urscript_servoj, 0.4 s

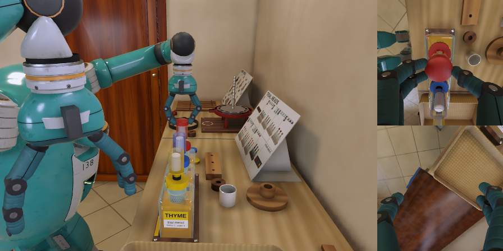R joints 95 117 -56 117 119 -104 -11, 305 -426 337, 0 0 -100, 77 64 0, 121, tips 0 -70 146, 12 69 147, -12 68 147. L joints 108 57 -66 109 -73 98 75, 413 104 271, -1 0 -100, 100 -5 -1, 35, tips 0 26 145, 12 -27 146, -12 -26 146. Torso joints 461. Base. Camera 459 -714 544, -3 94 -34, 100 3 0
servoj([1.6512, 2.0455, -0.9848, 2.0382, 2.0774, -1.8149, -0.1919]) # right
rq_move(10) # right
set_thumb([0.000, -0.070, 0.146]) # right
set_index([0.012, 0.069, 0.147]) # right
set_middle([-0.012, 0.068, 0.147]) # right
servoj([1.8813, 0.9977, -1.1531, 1.8998, -1.2687, 1.7049, 1.3085]) # left
rq_move(184) # left
set_thumb([0.000, 0.026, 0.145]) # left
set_index([0.012, -0.027, 0.146]) # left
set_middle([-0.012, -0.026, 0.146]) # left
set_torso([0.461])
set_base([0.000, 0.000, 0.0000])

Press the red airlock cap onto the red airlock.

set_thumb([0.000, -0.070, 0.145]) # right
set_index([0.012, 0.069, 0.146]) # right
set_middle([-0.012, 0.068, 0.146]) # right
servoj([1.8814, 0.9989, -1.1532, 1.9041, -1.2717, 1.7030, 1.3120]) # left
rq_move(179) # left
set_thumb([0.000, 0.028, 0.145]) # left
set_index([0.012, -0.029, 0.146]) # left
set_middle([-0.012, -0.028, 0.146]) # left
set_base([0.000, 0.000, 0.0003])
